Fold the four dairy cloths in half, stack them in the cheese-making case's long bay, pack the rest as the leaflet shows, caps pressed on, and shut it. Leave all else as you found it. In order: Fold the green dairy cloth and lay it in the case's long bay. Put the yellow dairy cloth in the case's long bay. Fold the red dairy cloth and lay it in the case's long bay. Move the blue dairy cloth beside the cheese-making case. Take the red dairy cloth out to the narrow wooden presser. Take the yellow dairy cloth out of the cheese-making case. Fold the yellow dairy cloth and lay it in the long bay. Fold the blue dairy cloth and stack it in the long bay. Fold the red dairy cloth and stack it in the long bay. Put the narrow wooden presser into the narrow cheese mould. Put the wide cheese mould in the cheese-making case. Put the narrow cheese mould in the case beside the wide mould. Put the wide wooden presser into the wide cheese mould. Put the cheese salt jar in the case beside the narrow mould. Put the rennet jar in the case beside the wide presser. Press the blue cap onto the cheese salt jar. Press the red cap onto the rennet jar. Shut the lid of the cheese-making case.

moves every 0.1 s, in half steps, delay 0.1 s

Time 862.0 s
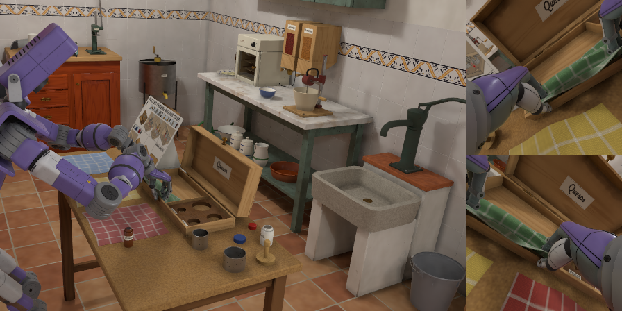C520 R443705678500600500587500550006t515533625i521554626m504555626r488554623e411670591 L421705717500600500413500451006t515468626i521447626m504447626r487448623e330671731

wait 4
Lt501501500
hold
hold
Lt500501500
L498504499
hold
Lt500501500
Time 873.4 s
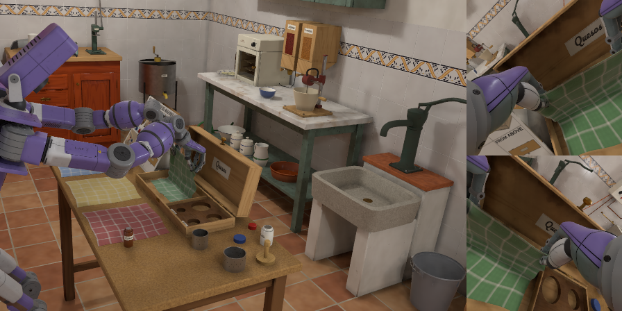C520 R475681696500600500586500551000t512540624i522549625m506551627r488547622e416647619 L452681735500600500414500449000t513456624i521448626m502450627r488453622e357648723

R517518508 L514518512
R512514505 L511512509
L506506505
hold
hold
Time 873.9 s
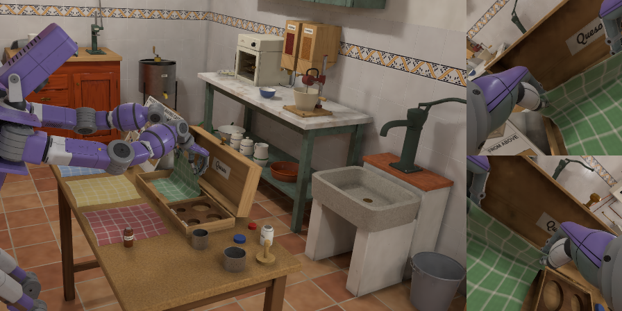C520 R478684698500600500586500551000t512540624i522549625m506551627r488547622e415646624 L455684736500600500414500449000t513456624i521448626m502450627r488453622e360647719

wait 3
R497506497 L494506502
R492510494 L489512497
R485518490 L481518493
R479522485 L476520490
R476524484 L474524491
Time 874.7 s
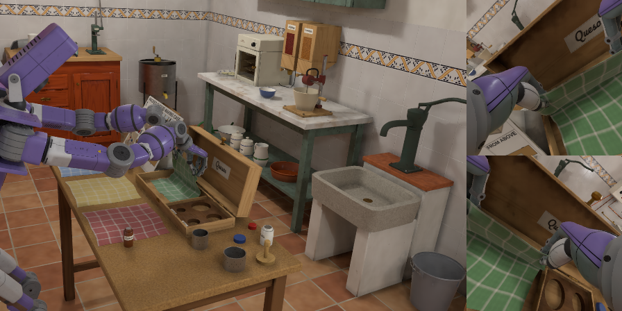C520 R476686697500600500586500551000t512540624i522549625m506551627r488547622e415648621 L453686735500600500414500449000t513456624i521448626m502450627r488453622e357650721

R475526485 L474526489
R475528485 L471526488
R474528483 L471526488
R474528483e501522468 L471526488
R476526484 L473526487e475518514
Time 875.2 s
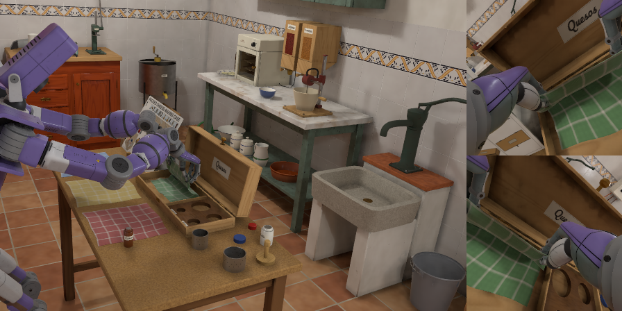C520 R469692694500600500586500551000t512540624i522549625m506551627r488547622e415656614 L446692732500600501414501449000t513456624i521448626m502450627r488453622e351657725

R476526484 L474526489
R474526483 L474526489
R475528485 L474530489
R476530484 L474530489
R479532485 L476530490
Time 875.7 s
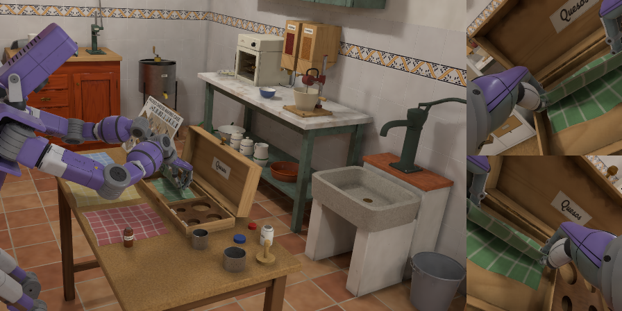C520 R462698690501600500586500551000t512540624i522549625m506551627r488547622e414661607 L440698728500600500414501449000t513456624i521448626m502450627r488453622e344662727

R481532487 L478532490
R484528488 L481528491
R484526488 L483526492
R489520491 L488518495
R494514493 L491514498
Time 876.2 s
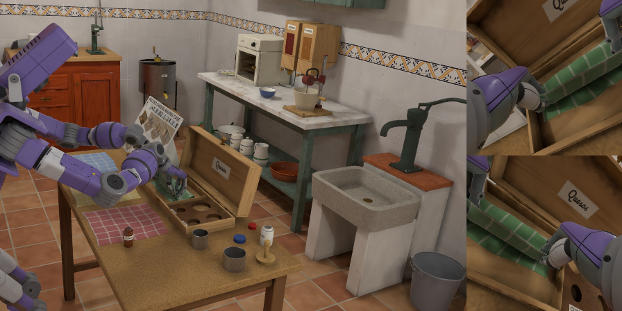C520 R457705687500600500586500551000t512540624i522549625m506551627r488547622e413666603 L435705725500600500414500449000t513456624i521448626m502450627r488453622e339667728

R497508497
hold
L498502501
hold
R502500499 L499502502
R506496500 L504496505
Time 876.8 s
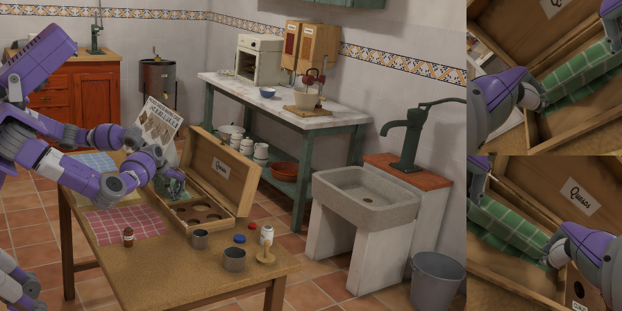C520 R456707687500600500586500551000t512540624i522549625m506551627r488547622e412667602 L433707725500600500414500449000t513456624i521448626m502450627r488453622e338668728

R509488503 L509488508
R517480508 L516478512
R522472512 L521472515
R527468513 L524468516
R527466513 L524466518
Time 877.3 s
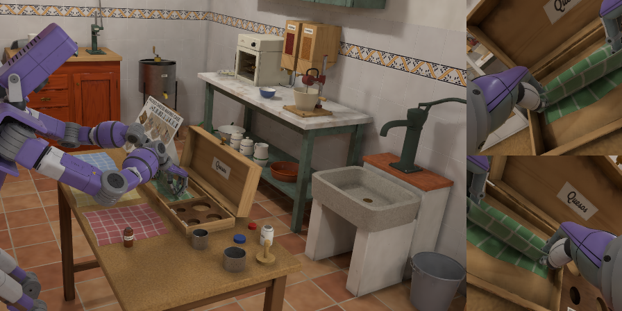C520 R459703689500600500586500551000t512540624i522549625m506551627r488547622e413665605 L437703727500600500414500449000t513456624i521448626m502450627r488453622e341666727

R527466515 L527466519
R530468516 L528466519
R532474518 L531472520
R535478519 L533476521
R537478518 L534478523
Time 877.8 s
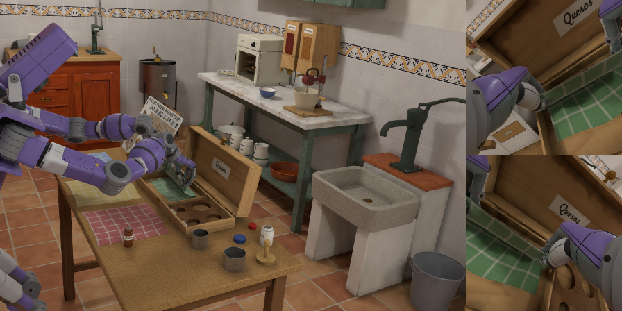C520 R466694693500600500586500551000t512540624i522549625m506551627r488547622e415658612 L444694731500600500414500449000t513456624i521448626m502450627r488453622e349659726

R537478518 L534478523
R537480518 L536480523
R534484517 L532484522
R521498508 L517498514
R504514499 L501514502
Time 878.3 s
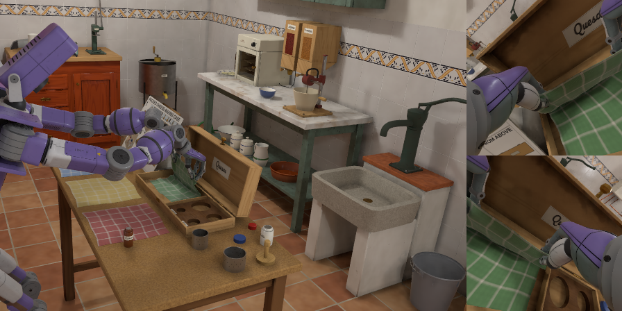C520 R475689698500600500586500551000t512540624i522549625m506551627r488547622e414649622 L453689736500600500414500449000t513456624i521448626m502450627r488453622e357651721

R489528491 L486528494
R481536485 L478536490e475526516
R476536482 L473536487
R471536479e503532462 L470536484
R471534479e503528462 L468534484
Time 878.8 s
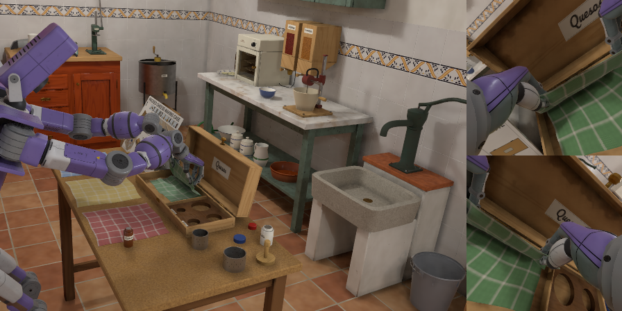C520 R473695696500600500586500551000t512540624i522549625m506551627r488547622e414655619 L450695734500600500414500449000t513456624i521448626m502450627r488453622e353655723

R471534479 L468532484
R471534479 L468534484
R473534481 L471534486
R474532483 L473532487
R478526483 L476526488
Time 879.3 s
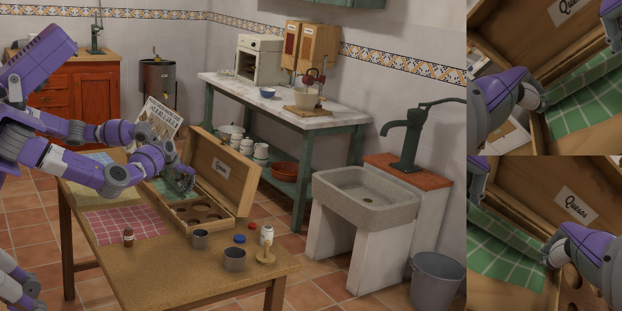C520 R465703692500600500586500551000t512540624i522549625m506551627r488547622e414662610 L442703730500600500414501449000t513456624i521448626m502450627r488453622e346663725

R484522488 L483520491
R491516490 L488514495
hold
R499504496 L496504501
hold
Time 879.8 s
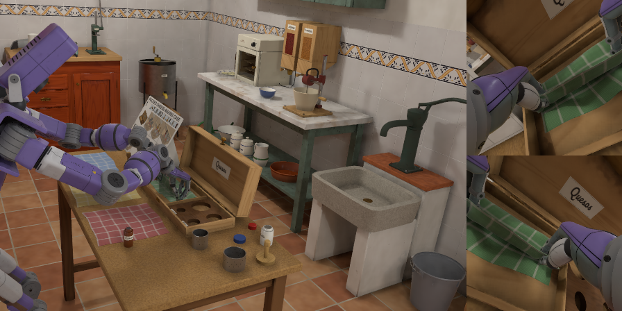C520 R461708689500600500586500551000t512540624i522549625m506551627r488547622e412666606 L438708728500600500414500449000t513456624i521448626m502450627r488453622e342667726

hold
Ri497482491m499488493r500501500 Lt506470484i498522490m503511493
Rt505517492i499495497m499499497r499510502 Lt504485492i499509496m501500497r499490502
R499502498t504488500i500522503m500517500r498527503 L498502501t502515501i500480502m500477501r499477502
Rt504467501i501537501m501535500r499538501 Lt502532502i500466500m500466501r498461500
R499502498t503460501i500538499m501530500r500529499 Lt502541501i499470499m501465499r500469499
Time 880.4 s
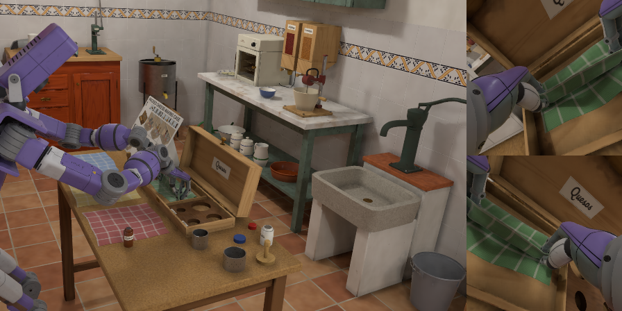C520 R461708689500600500586500551000t513542623i522553626m503555626r487557624e412666606 L438708727500600500414500449000t514456623i521445627m502445626r487443623e342667726

Rt500472500i499522497m501517499r502514498 Lt500530500m502481498r501482498
Rt500489499i499508498m501509499r501507498 Lt499513498i500492498m502492498r502493498
Lt499503499r501497499
Lm500499500
Li500499500
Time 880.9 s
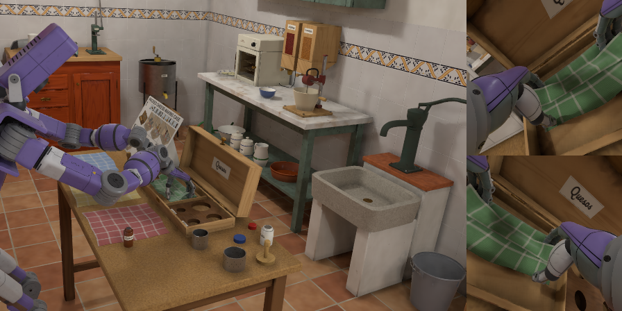C520 R461708689500600500586500551068t515505624i521588625m504587626r487588622e412666606 L438708728500600500414500449068t515495624i521413625m504412625r488412622e342667726

hold
R498500499 L498500499
R495500497 L495500497
R492500494 L491500497
R489498493 L488498493
R485498490 L485498490
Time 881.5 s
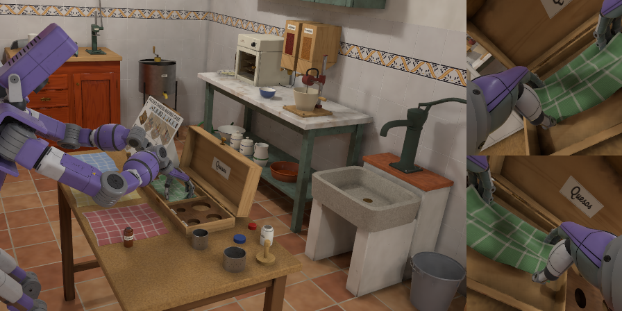C520 R460708688500600500586500551069t515504624i521589625m504588625r487589622e412666605 L437708727500600500414500449069t515495624i521411625m504411625r488411622e341667726

R482498489 L482498489
R480496487 L480496489
R480492487 L480494487
R482492489 L482492489
R485490490 L483488491
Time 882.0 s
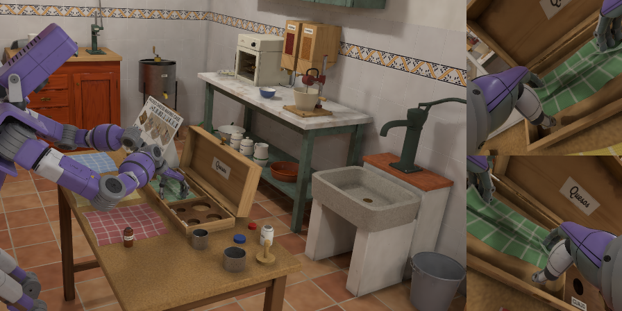C520 R455707685501600500586499551069t515504624i521589625m504588625r487589622e412668601 L432707724500600500414501449069t515495624i521411625m504411625r488411622e338669728

R485484492 L485482492
R485476492 L487478491
R485466492 L487468491e497486511
R483456491t499495500 L485456490t500503500
R482452489t499494500 L482450489t500503500
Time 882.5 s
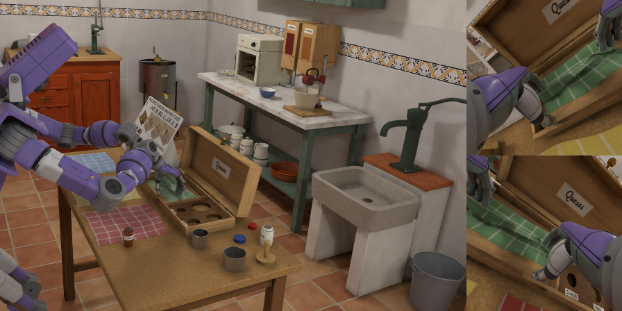C520 R451700683500600500586500551066t515507624i521589625m504588625r487589622e413668598 L428700722500600501414501449067t515494624i521411625m504411625r488411622e335668730

R482454489t500499500e512482492 L482454489
R489470493 L488470493
L495490497
R500498500
hold
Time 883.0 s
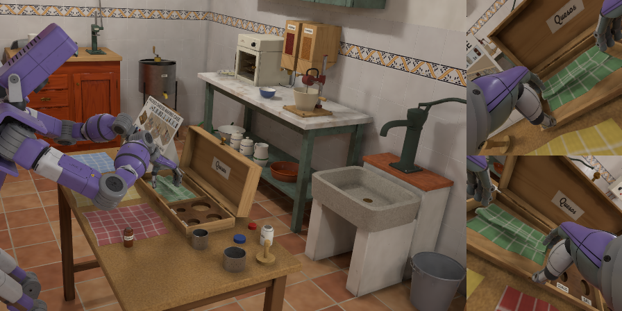C520 R448693681500600500586500551069t515505624i521589625m504588625r487589622e415665596 L425692720500600500414501449069t515495624i521411625m504411625r488411622e335666732

R501500502t500498500i500502500m500502500r500502500 Lt500502500i500498500m500498500r500498500
R503502503499500502500t500493500i500508500m500508500r500508500 L502502501499500502500t500508500i500492500m500492500r500492500
R506504507497500505500t500487500i500513501m500513500r500511500 L507504504497500505500t500512500i500487500m500487500r500487500
R512506507496500507500t500485499i500514499m500515500r500512500 L510506505496500507500t501514499i500485499m500485500r500485500
R517506509495500510500 L512506507495500510500t501510499
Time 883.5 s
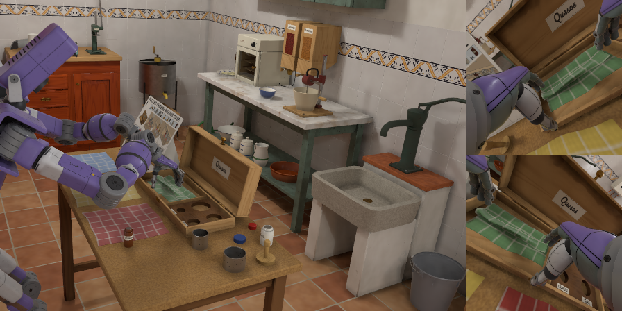C520 R449693682498600499586503551090t515495625i522600626m504598626r487598622e415664598 L426693720498600499414498449089t515505624i521401625m504402626r488401622e336665732

R518506511493500511500r500507500 L513506509493500511500
R518508511493500511500i500504499 L515508508493500511500
R518510511493500511500 L515510508493500511500
R520508511495500512500 L515508508493500511500
R518508511493500512500 L513508509493500512500
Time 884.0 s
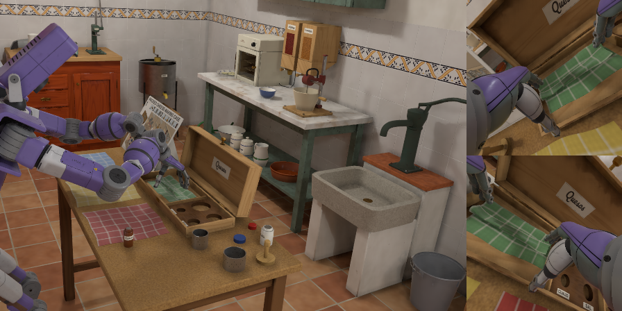C520 R453695684488599492585515551096t515488623i521604625m504606626r487607622e415661605 L429695722488599493415486449096t516512623i521394624m504394625r488394622e342663730

R518508511493500511500 L513508509495500512500
R519508513493500511500 L515508508495500510500
R518508511495500510500 L515508508493500511500
R518510511495500510500 L515508508493500511500
R517514509495500510500 L512512507495500510500
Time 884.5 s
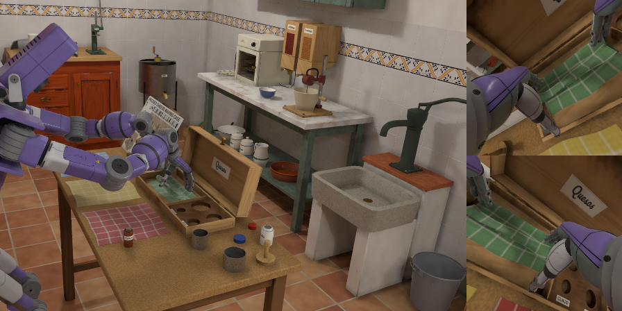C520 R458697687477596486583527549096t515488623i521605625m504606626r487607622e415656614 L432697724477596486417473451096t516512623i521394624m504394625r488394622e348659726

R511520507 L508522506
R505530503 L505530503
R499532498 L500530500500500500500
R493524496 L495524497
R482512489 L485514492
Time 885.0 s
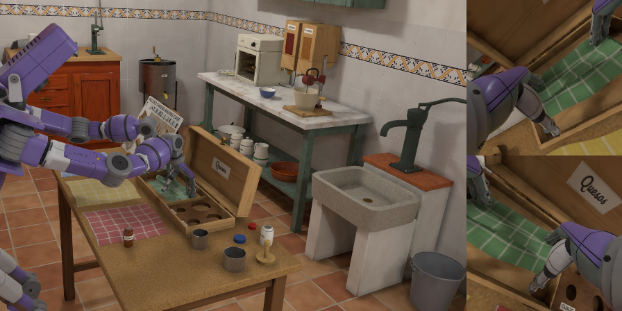C520 R459704688473595484582531549096t515488623i521605625m504606626r487607622e414655619 L434704725473595484418469451096t516512623i521394624m504394625r488393622e352659723

R472504483 L480504487
R467504479 L475504485
R467504479 L475502485
R469502480 L475502487
R467502481e502510472 L475502487e481506514
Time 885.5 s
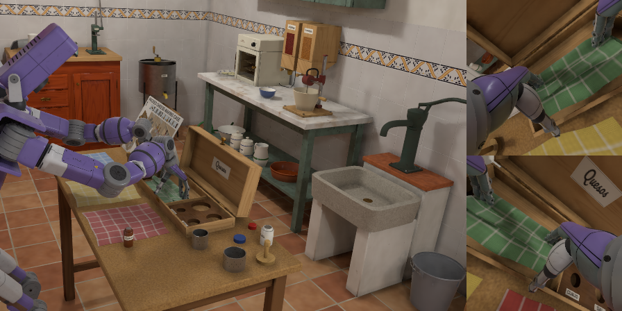C520 R452704684475596485582529549096t515488623i521605625m504607625r487607622e414661611 L428704721474595485418470451096t516512623i521394624m504393625r488393622e347663725

R467502481 L472502483
R467500481 L470500482
R469500480 L470500482
R469498480 L470498482
R475488485 L475488485
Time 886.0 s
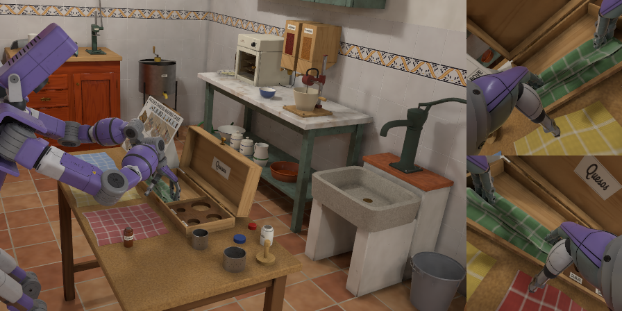C520 R443704679474595485582530549096t515488623i521605625m504607625r487607622e414664604 L420704717474595485418470451096t516512623i521394624m504393625r488393622e341665728

R480480487 L480478487
R485472490 L485472490
R487468491 L487468491
R490468495498500501500 L490470495
R491474497 L492474494
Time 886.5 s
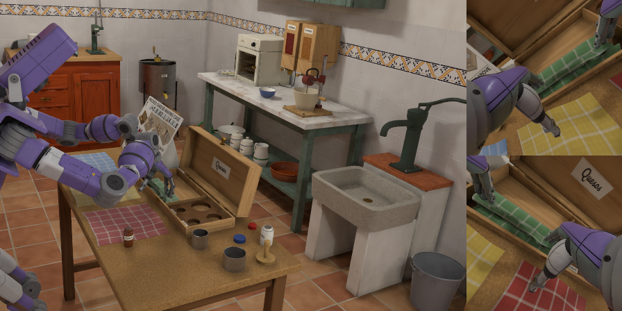C520 R439698676474595485582530549096t515488623i521605625m504606625r487607622e414665600 L416698714474595485418470451096t516512623i521394624m504394625r488393622e338665730

R493482498 L494482495
R497486497 L497486497
hold
R500498500
hold
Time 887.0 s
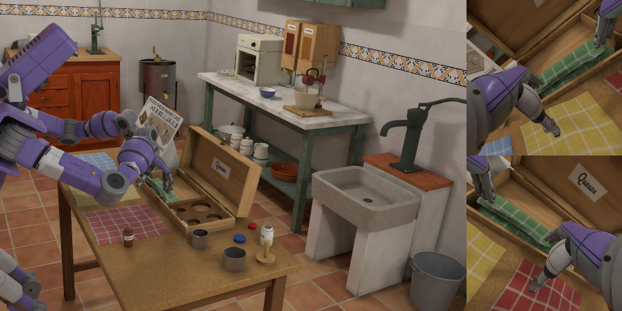C520 R437694675474595484582531549096t515488623i521605625m504606625r487607622e415663600 L414694713474595485418469451096t516512623i521394624m504394625r488393622e338664731

hold
L500500500
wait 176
R505502503 L505502503
R512506507 L512506507
R518510511 L520510511
R523512514 L525512513
R526514517 L529514514
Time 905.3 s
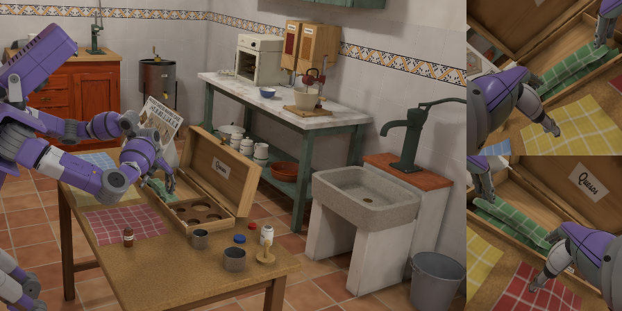C520 R440696677474595484582531549096t515488623i521605625m504606625r487607622e415663601 L417696715473595484418469451096t516512623i521394624m504394625r488393622e340664730

R528516517 L529516512
R520522513 L521522508
R510530505 L510530505
R505534503 L506534505
R505532503 L507532504
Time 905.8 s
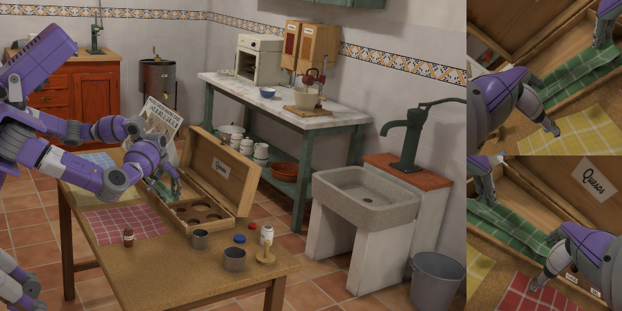C520 R445702680473595484582531549096t515488623i521605625m504606625r487607622e414663605 L423702717473595484418469451096t516512623i521394624m504394625r488393622e343664728

R515522510 L515520510
R525510515 L525510515
R530506518m500503500 L530506518m500497500
R533506519m500505500 L533506519m500495500
R533506519m500507499 L531506520m500494499
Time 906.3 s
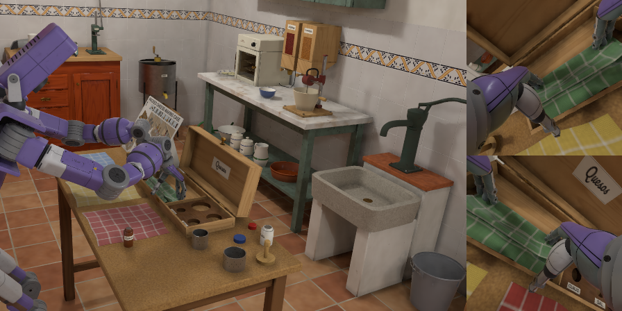C520 R451705683474595484582530549096t515488623i521605625m504602626r487607622e414662609 L428705721474595485418470451096t516512623i521394624m504398626r488393622e346663725

R533506519m500508499 L531506520m500492499
R533506519m500509499 L532506522m500492499
R532504518 L531504520m500492499
R527502513m500508499 L525502515m500492499
R518500511 L518498511
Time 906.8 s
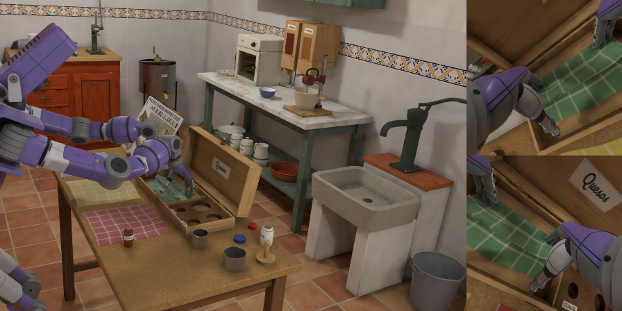C520 R459704688474595484582530549096t515488623i521605625m504606625r487607622e413657618 L436705725474595485418470451096t516512623i521394624m504395625r488393622e353658721

R511496507 L511494507m500494500
R505492503 L503492503
Rm500502500 L500494500m500500501
Rm500497501 Lm500504500
Rm500495501 Lm500505500
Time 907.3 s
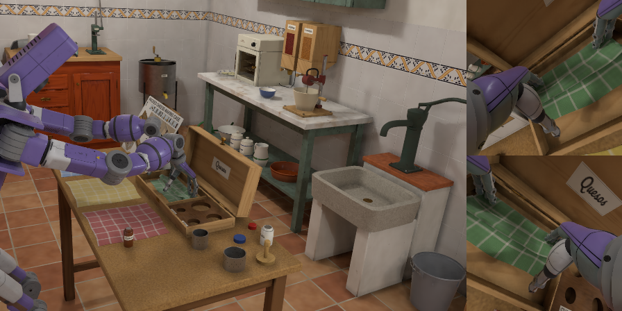C520 R461703689474595484582531549096t515488623i521605625m504612624r487607622e413654621 L438703727474595485418469451096t516512623i521394624m504388625r488393622e356656720

Lm500504500
hold
hold
hold
hold
L500500500
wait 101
R498500499
R495500497 L495500497
R490502495 L490502495
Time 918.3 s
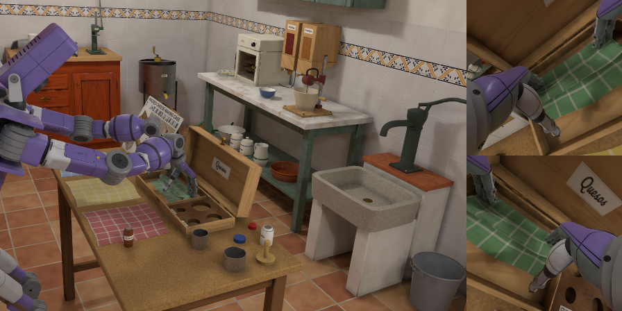C520 R461703689474595484582531549096t515488623i521605625m504607625r487607622e413654621 L438703727474595485418469451096t515512623i521394624m504393625r488393622e356656720

R485502490e506508477 L485502490
R481502487 L481502487e482510516
R477502486 L477502486
R475504487 L475502487
R475502485 L475500487
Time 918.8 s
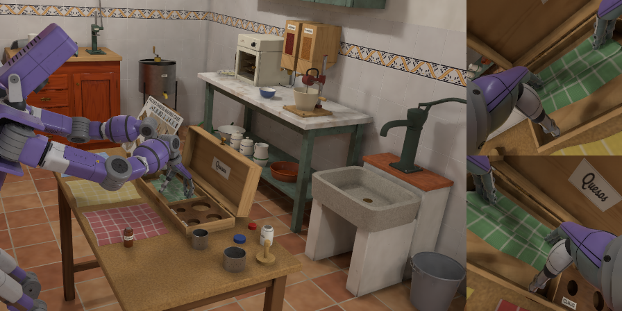C520 R456704686474595484582530549096t515488623i521605625m504607625r487607622e414657616 L434704724474595485418470451096t515512623i521394624m504393625r488393622e351659723

R475500485 L475500485
R476500484m500499500 L475500485
R475500485 L475500485
R477500486 L480500487
R482500489 L482500489
